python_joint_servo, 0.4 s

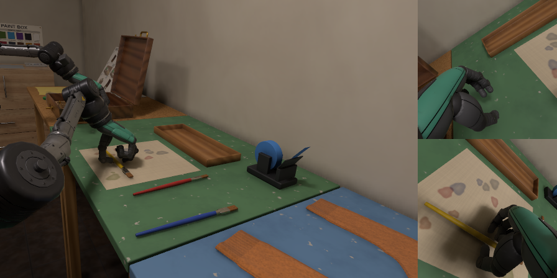R joints 44 22 -59 110 13 -92 60, 463 -7 783, -8 -1 -100, 100 1 -8, 13, tips 18 27 106, 17 67 108, 6 44 73, -10 40 62, -22 40 57. L joints 15 75 -16 128 49 -58 51, 474 268 866, 5 -15 -99, -100 -2 -5, 34, tips 15 -22 124, 24 -71 125, 6 -71 125, -10 -40 66, -21 -39 60. Torso joints 218. Base. Camera 229 -752 1120, 55 77 -31, 82 -56 8
right.servo_j([0.761, 0.378, -1.028, 1.917, 0.228, -1.612, 1.049])
right.gripper.move(0.013)
right.move_thumb(0.018, 0.027, 0.106)
right.move_index(0.017, 0.067, 0.108)
right.move_middle(0.006, 0.044, 0.073)
right.move_ring(-0.010, 0.040, 0.062)
right.move_little(-0.022, 0.040, 0.057)
left.servo_j([0.264, 1.306, -0.288, 2.229, 0.849, -1.005, 0.883])
left.gripper.move(0.034)
left.move_thumb(0.015, -0.022, 0.124)
left.move_index(0.024, -0.071, 0.125)
left.move_middle(0.006, -0.071, 0.125)
left.move_ring(-0.010, -0.040, 0.066)
left.move_little(-0.021, -0.039, 0.060)
torso.move(0.218)
base.move(0.000, 0.000, 0.000)

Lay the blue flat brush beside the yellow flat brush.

right.servo_j([0.782, 0.388, -1.000, 1.956, 0.266, -1.647, 1.016])
right.move_index(0.017, 0.066, 0.108)
right.move_ring(-0.010, 0.040, 0.066)
right.move_little(-0.021, 0.040, 0.059)
left.move_middle(0.006, -0.070, 0.125)
